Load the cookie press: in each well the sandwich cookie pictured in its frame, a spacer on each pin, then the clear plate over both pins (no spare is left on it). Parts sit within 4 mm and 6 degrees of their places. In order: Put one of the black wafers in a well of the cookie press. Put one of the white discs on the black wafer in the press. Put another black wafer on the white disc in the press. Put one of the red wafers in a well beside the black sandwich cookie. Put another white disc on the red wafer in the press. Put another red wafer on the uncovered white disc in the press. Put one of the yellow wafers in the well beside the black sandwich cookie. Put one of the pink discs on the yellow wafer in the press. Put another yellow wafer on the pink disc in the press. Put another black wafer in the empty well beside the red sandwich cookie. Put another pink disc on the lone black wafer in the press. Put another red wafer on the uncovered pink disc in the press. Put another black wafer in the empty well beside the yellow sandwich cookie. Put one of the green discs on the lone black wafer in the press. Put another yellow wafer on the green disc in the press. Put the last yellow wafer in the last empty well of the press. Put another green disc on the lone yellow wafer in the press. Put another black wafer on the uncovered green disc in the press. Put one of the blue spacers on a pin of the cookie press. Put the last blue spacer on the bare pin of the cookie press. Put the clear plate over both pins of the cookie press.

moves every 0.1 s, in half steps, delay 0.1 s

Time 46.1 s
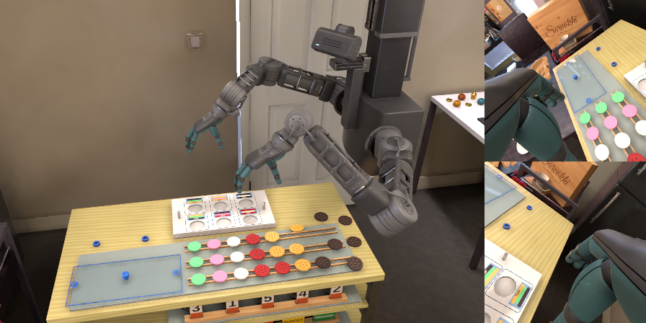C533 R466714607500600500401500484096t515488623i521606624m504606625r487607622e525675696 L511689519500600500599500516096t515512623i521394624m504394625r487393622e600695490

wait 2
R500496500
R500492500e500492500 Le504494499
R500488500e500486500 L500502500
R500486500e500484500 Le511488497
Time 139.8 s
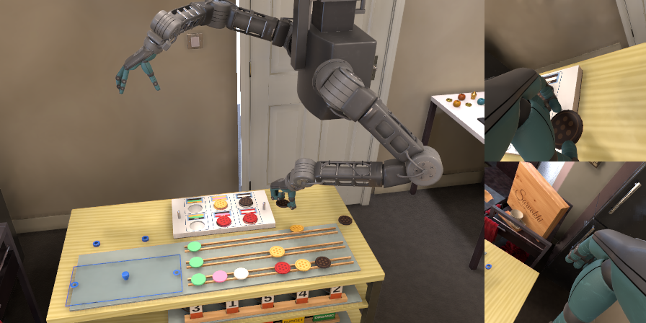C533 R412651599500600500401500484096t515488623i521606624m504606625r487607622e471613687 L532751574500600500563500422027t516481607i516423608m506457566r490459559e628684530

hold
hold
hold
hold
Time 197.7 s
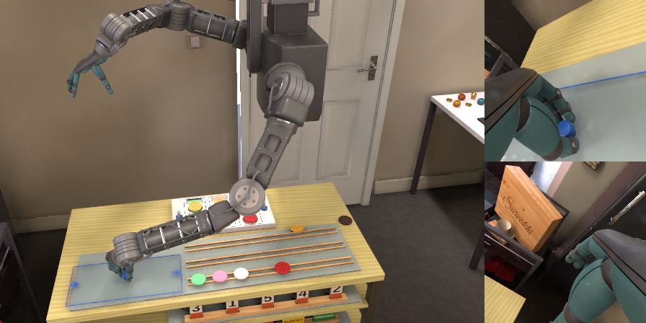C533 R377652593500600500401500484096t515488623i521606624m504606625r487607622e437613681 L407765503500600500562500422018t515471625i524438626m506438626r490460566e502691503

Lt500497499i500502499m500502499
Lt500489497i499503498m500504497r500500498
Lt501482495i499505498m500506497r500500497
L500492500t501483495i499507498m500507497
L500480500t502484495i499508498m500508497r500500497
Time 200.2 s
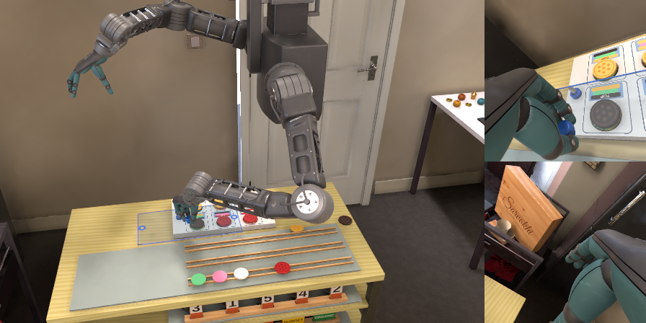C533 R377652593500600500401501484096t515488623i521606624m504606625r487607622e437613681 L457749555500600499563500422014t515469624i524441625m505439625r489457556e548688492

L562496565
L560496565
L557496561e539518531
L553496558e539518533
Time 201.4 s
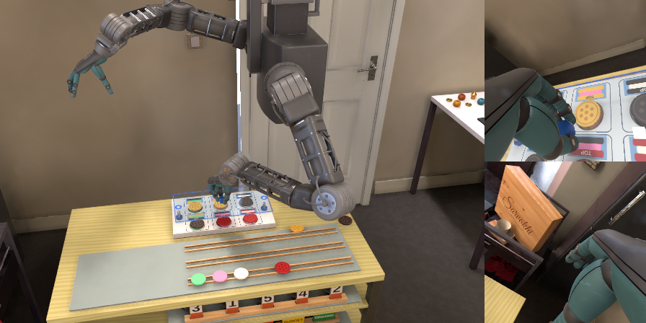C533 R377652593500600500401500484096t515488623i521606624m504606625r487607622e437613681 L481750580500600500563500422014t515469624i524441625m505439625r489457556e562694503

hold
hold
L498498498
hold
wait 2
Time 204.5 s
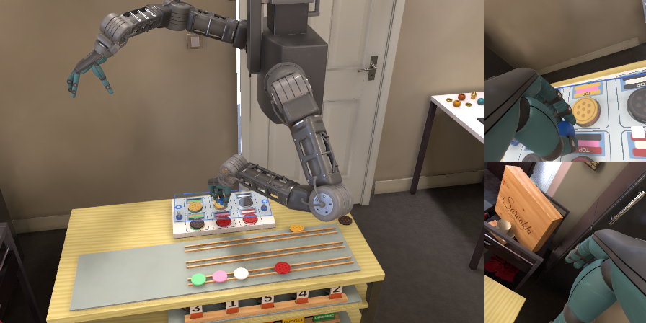C533 R377652593500600500401500484096t515488623i521606624m504606625r487607622e437613681 L481751580501600498561498421014t514470624i524442625m505440625r489457556e561694502

hold
L498498500500498500500
hold
L500500502500496500500
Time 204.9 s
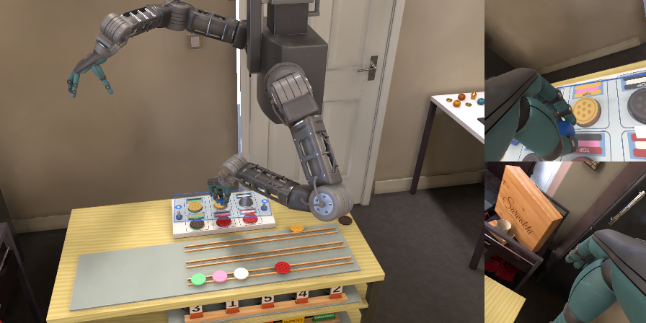C533 R377652593500600500401500484096t515488623i521606624m504606625r487607622e437613681 L480751580501600498561498421014t514470624i524442625m505440625r489457556e561695503

L500502502498496498500
L500500502498496498500
L498500502498496500500
L500500502500496500500
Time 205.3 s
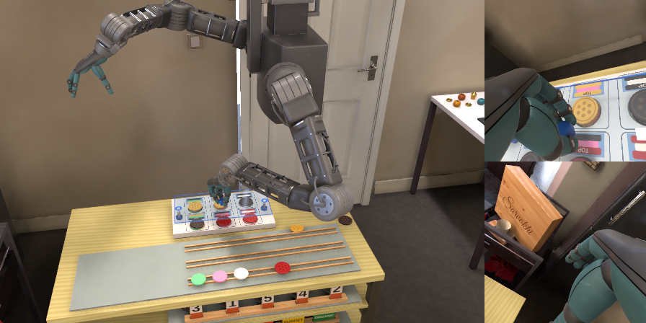C533 R377652593500600500401500484096t515488623i521606624m504606625r487607622e437613681 L480752580502600497564496423014t515470624i524442625m505440625r489457556e562696504

hold
hold
hold
L500500498500498500500
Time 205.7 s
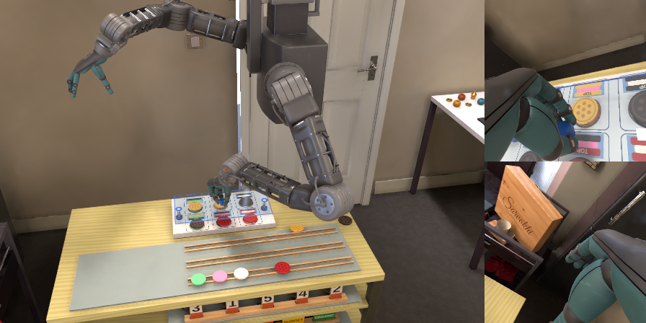C533 R377652593500600500401500484096t515488623i521606624m504606625r487607622e437613681 L481752581502600497565496424014t515470624i524442625m505440625r489457556e562696505

L500502498
L500506500500498500500
L500508500
L500510500
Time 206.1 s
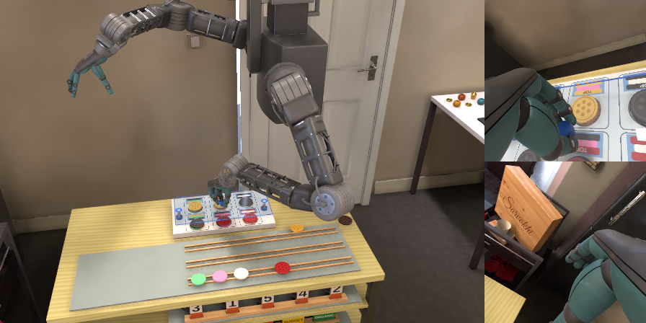C533 R377652593500600500401500484096t515488623i521606624m504606625r487607622e437613681 L481754581503600498566497425014t515470624i524442625m505440625r489457556e563696505

L500510500
Lt503484495i498508497
hold
hold
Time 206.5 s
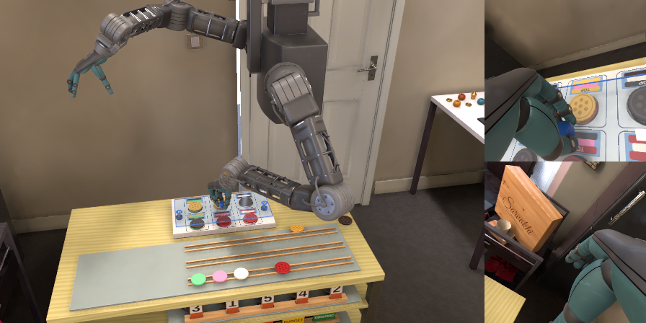C533 R377652593500600500401500484096t515488623i521606624m504606625r487607622e437613681 L481755581503600498566496425014t515470624i524442625m505440625r489457556e563696506

L498506500
L500514500
L500516500
L500512500
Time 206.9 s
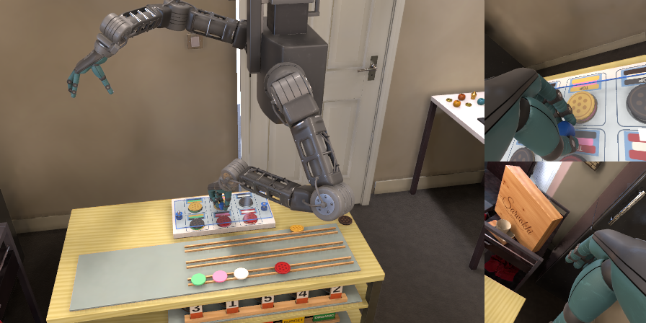C533 R377652593500600500401500484096t515488623i521606624m504606625r487607622e437613681 L481758581503600498565496424014t515470624i524442625m505440625r489457556e563697506

L500508500
hold
L500500500
hold
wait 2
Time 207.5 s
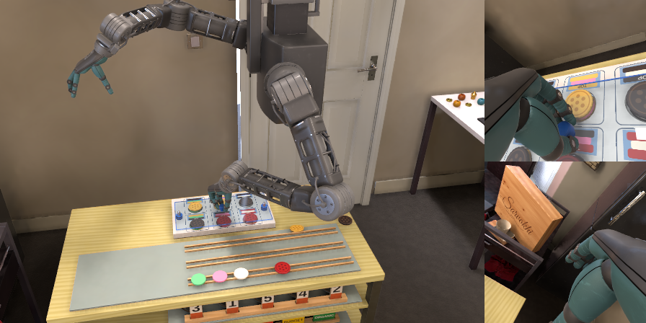C533 R377652593500600500401500484096t515488623i521606624m504606625r487607622e437613681 L480759581502600498566497425014t515470624i524443625m505441625r489457556e562697506

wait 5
Lt501489497i499505498m500505498
Lt500497500i500501500m500501500
Lt500502500i500498500m500498500
L500496500t500503500i500496500m500496500
L500482500t500506500i500491500m500493500r500500501
L498460498t500501500i500496500m500498500r500501503
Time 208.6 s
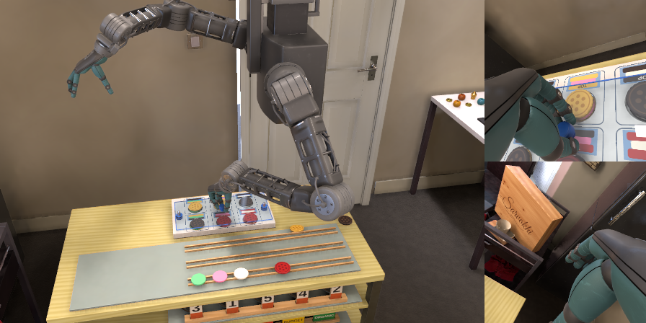C533 R377652593500600500401500484096t515488623i521606624m504606625r487607622e437613681 L481758581503600498566497425020t515473625i524439625m505437625r489457556e562697506

L496438494t500508499i500489500m500491500r500501505
L489424487t501518499i500480500m500480500r500501505
L472424472t501529500i500469501m501472501r501501505e478488476
L454434456t500531499i500468500m501467500r501501505e465488471
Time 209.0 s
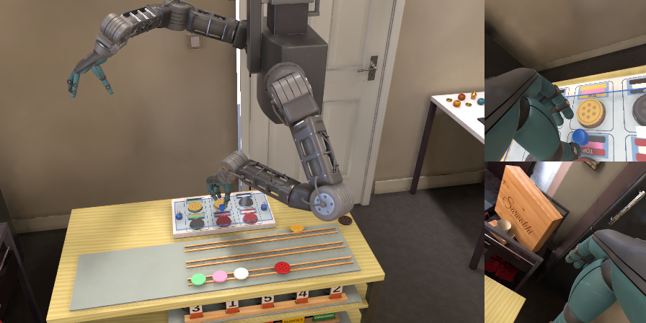C533 R377652593500600500401500484096t515488623i521606624m504606625r487607622e437613681 L479745579502600498565497424050t515486624i524422625m506422625r489458561e560694502

L439452441e459484465
L434472431i500490498
L432482431502498500500
L436486435r500500501
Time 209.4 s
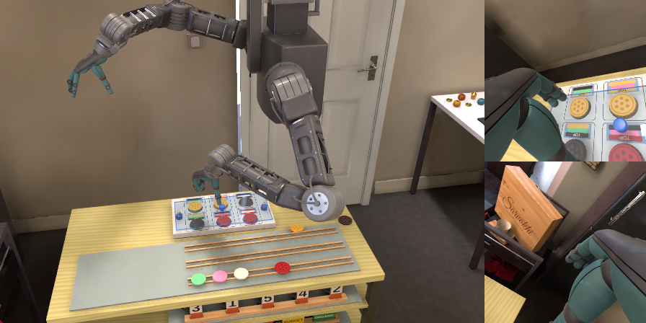C533 R377652593500600500401500484096t515488623i521606624m504606625r487607622e437613681 L468736568502600497565496424096t515512623i524395625m506395625r490459565e553691496

L445488444
L458492457
L478496476
hold
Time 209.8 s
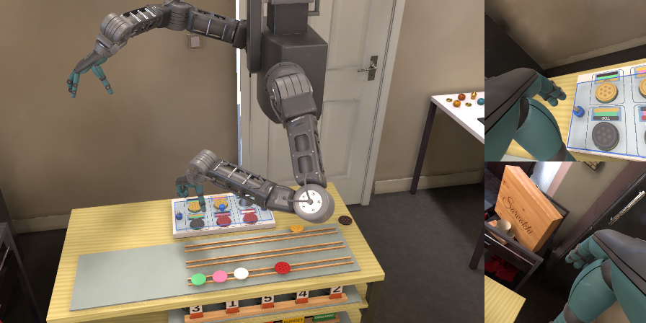C533 R377652593500600500401500484096t515488623i521606624m504606625r487607622e437613681 L457734557502600498566497425096t515512623i524394624m506394625r490459566e547689492

L500500500
hold
hold
hold
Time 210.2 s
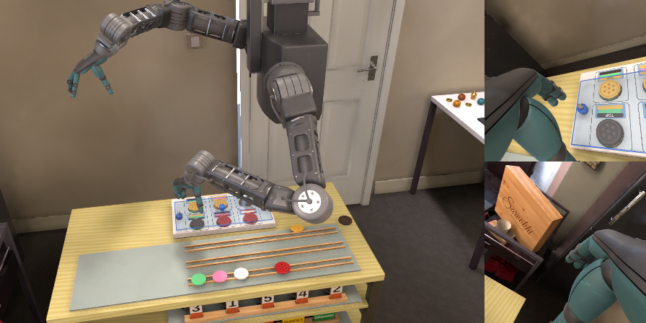C533 R377652593500600500401500484096t515488623i521606624m504606625r487607622e437613681 L456733556502600498566497425096t515512623i524394624m506394625r490459566e546688492

hold
hold
hold
hold
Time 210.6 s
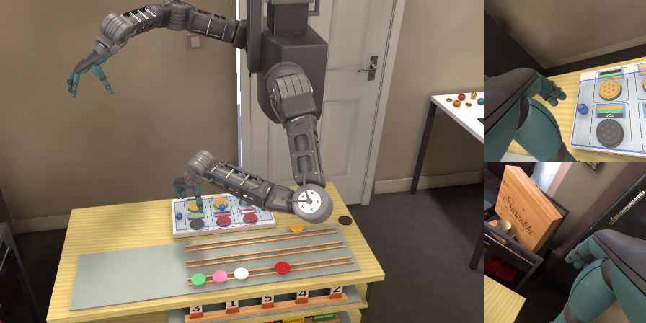C533 R377652593500600500401500484096t515488623i521606624m504606625r487607622e437613681 L456734556502600498566497425096t515512623i524394624m506394625r490459566e546688492

hold
hold
hold
hold
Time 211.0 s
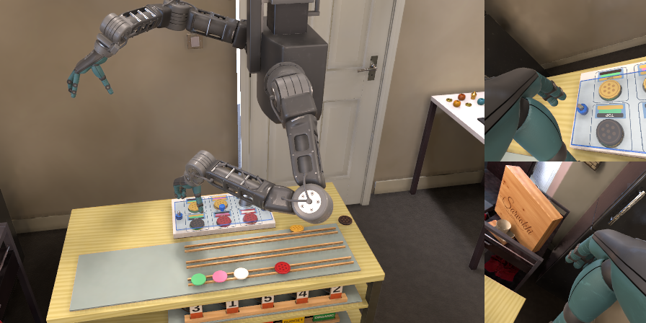C533 R377652593500600500401500484096t515488623i521606624m504606625r487607622e437613681 L456734556502600498566497425096t515512623i524394624m506394625r490459566e546688492

done
